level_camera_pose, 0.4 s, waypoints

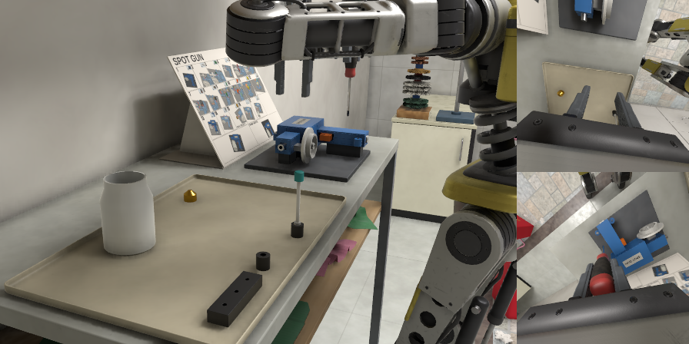R 237 130 1338, 2 100 1, -70 2 -72, 29. L 71 168 1048, 0 100 0, 89 0 -47, 46. Base. Camera 391, 0 31 95, 100 -1 0
R559533584502600501430502428029 L518542512500600500589500453046 B500500500

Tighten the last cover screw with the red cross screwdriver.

R566535582502600500503500400019
